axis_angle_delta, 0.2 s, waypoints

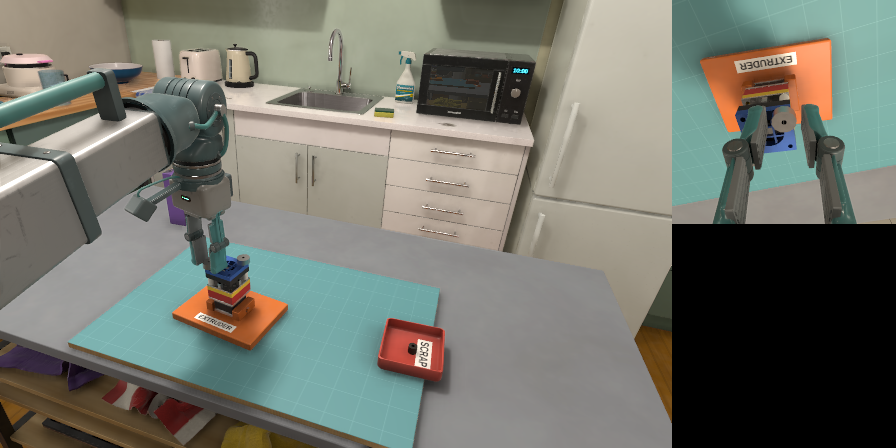R 707 47 922, 0 0 -100, 24 97 0, 28. Camera 258 -292 1271, 85 26 -47, 31 -95 4

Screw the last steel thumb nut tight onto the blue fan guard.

position: 0.0 0.0 0.0; rotation: 0.00 0.00 1.00 37.2
